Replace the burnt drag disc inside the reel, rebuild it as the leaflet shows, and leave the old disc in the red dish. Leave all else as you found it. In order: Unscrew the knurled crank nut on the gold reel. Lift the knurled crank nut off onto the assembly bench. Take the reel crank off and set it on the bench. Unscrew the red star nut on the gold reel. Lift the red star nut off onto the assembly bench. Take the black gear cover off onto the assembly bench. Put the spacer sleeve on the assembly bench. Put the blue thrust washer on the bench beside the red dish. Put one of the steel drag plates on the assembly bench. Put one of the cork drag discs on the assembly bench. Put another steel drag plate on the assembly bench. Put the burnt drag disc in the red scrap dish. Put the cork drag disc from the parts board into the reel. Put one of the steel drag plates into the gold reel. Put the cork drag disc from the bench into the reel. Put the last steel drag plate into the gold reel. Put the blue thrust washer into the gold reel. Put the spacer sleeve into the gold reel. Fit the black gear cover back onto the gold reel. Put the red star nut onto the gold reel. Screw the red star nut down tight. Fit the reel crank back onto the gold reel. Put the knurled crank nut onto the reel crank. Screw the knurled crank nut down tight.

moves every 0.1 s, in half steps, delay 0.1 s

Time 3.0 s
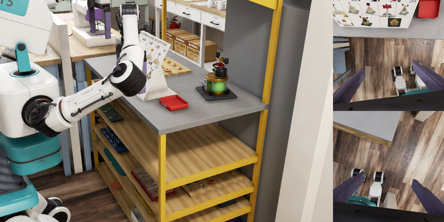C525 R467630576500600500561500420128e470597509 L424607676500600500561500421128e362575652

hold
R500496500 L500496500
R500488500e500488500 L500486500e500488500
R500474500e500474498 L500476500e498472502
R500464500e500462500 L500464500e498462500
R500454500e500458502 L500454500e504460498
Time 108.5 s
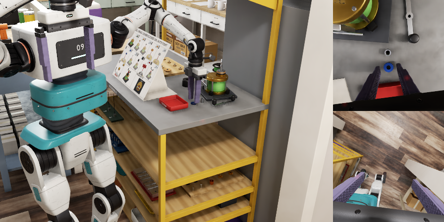C525 R432590498500600500433500426128e367557482 L532677661500600500546500411044e479582707

L512406510500500500514
L530408526
L540410536
L540408534
L540408534
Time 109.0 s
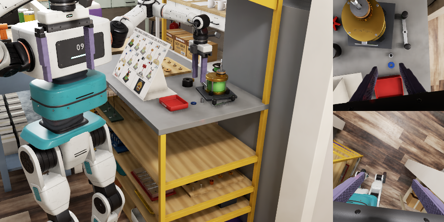C525 R432590498500600500433500426128e367557481 L539651668500600500546500411058e476581708

L544412538e526512490
L551430547
L565456559
L575480569
L579498571
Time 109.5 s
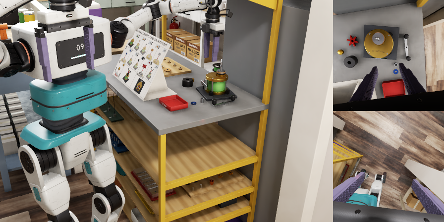C525 R432590498500600500433500426128e367557482 L555634682500600499546499411058e485584704

L571508563
L553510547
L532508530
L514504514
hold
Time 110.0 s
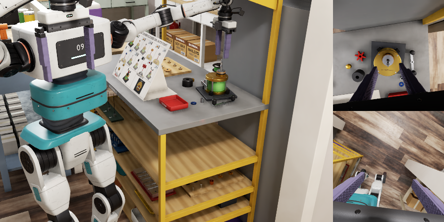C525 R432590498500600500433500426128e367557482 L567636693499600499546499411058e495590698

hold
hold
L500518500
L500536500
L500554500
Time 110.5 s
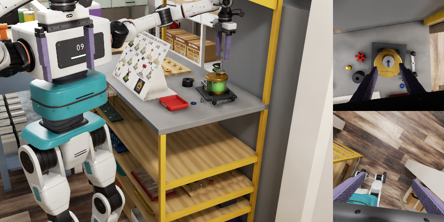C525 R432590498500600500433500426128e367557482 L567638693500600500546500411058e495589698

L500564500
L500556500
L500542502
L500530500
L500520500
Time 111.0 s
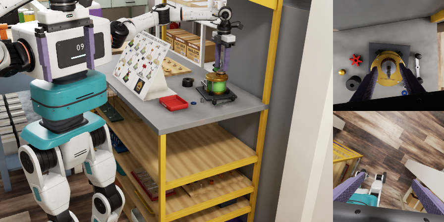C525 R432590498500600500433500426128e367557482 L567653693500600500546500411058e492588700

hold
L500502500
hold
L500500500500500500460
L500500500500500500460
L500500500500500500460
hold
